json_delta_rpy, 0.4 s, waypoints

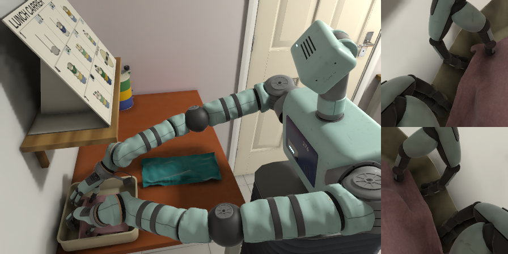R 787 -68 24, 33 2 -94, 80 53 29, 30, tips 12 18 105, 18 61 105, 3 61 106. L 781 29 24, 33 1 -94, -86 42 -30, 30, tips 13 -17 104, 18 -60 105, 3 -60 105. Base. Camera 527 540 753, -12 -80 -59, -99 14 1

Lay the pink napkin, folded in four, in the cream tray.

{"right": {"position": {"x": -0.1, "y": 0.3, "z": 4.5}, "rotation": {"roll": 0.1, "pitch": 0.0, "yaw": 0.0}, "grip": 0.42, "thumb": {"thumb_x": 1.0, "thumb_y": -3.4, "thumb_z": 0.0}, "index": {"index_x": -0.3, "index_y": -0.8, "index_z": -0.1}, "middle": {"middle_x": 0.0, "middle_y": 0.1, "middle_z": 0.0}}, "left": {"position": {"x": -0.1, "y": 0.7, "z": 5.0}, "rotation": {"roll": -0.1, "pitch": -0.4, "yaw": 0.0}, "grip": 0.40, "thumb": {"thumb_x": 0.1, "thumb_y": 2.2, "thumb_z": 0.2}, "index": {"index_x": 0.0, "index_y": 0.5, "index_z": -0.1}, "middle": {"middle_x": 0.2, "middle_y": 0.4, "middle_z": -0.7}}, "base": {"forward": -0.1, "left": -0.1, "turn_left": 0.0}}
